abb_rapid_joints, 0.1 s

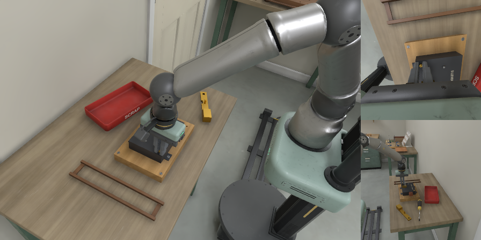R joints -59 35 -25 97 18 51 119, 447 350 79, 0 0 -100, 100 -5 0, 8. Torso joints 477. Camera 268 756 665, 22 -66 -72, -90 -43 12
MoveAbsJ [-59.2,35.3,-25.3,97.4,18.5,51.4,119.5], vmax, fine, tool0;
g_MoveTo 7.7;
Set_torso [477.1];

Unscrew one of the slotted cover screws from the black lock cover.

MoveAbsJ [-54.5,34.2,-18.8,97.4,13.6,50.6,96.7], vmax, fine, tool0;
g_MoveTo 0.0;
